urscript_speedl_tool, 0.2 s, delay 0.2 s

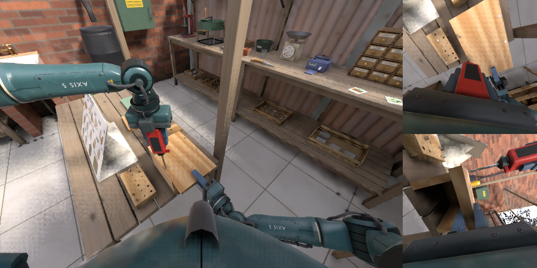R -23 503 292, -63 0 78, 0 -100 0, 18. L -140 339 320, 1 100 0, 100 -1 2, 42. Base. Head 0 44. Camera 632, 0 70 72, 100 0 0

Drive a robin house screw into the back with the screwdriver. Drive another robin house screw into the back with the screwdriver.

speedl(in_tool([0.000, 0.000, 0.000, 0.00, 0.00, 0.00]), a=5) # right
rq_move(255) # right
speedl(in_tool([0.138, -0.090, -0.062, 0.04, 0.05, 0.09]), a=5) # left
rq_move(181) # left
set_base([0.000, 0.000, 0.00])
set_head([0.00, 0.00])
